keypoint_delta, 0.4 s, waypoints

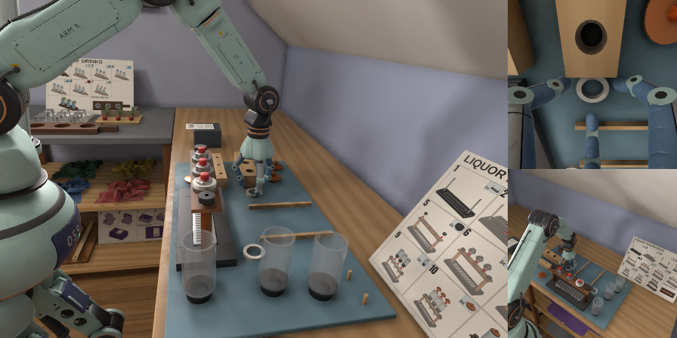R 29 405 790, 0 100 0, 95 0 -31, 61, tips 0 -38 147, 33 19 147, -33 19 147. Base. Camera 449, 3 41 91, 100 -7 0

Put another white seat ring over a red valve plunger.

R501518499495501502504500500t500500500i500500500m501500500 B500500500
